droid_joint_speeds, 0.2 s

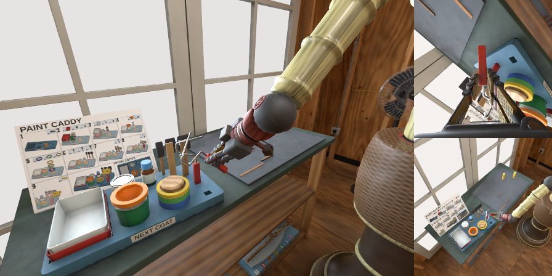R joints -70 43 7 90 -71 48 79, 461 610 993, 75 -2 -67, -47 69 -55, 21. Torso joints 264. Base. Camera 46 945 1278, 74 -55 -38, -61 -79 -4

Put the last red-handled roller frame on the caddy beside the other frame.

[-0.07, 0.02, 0.09, -0.08, -0.13, 0.14, 0.95, 1.00, 0.000, 0.000, 0.000, 0.00]
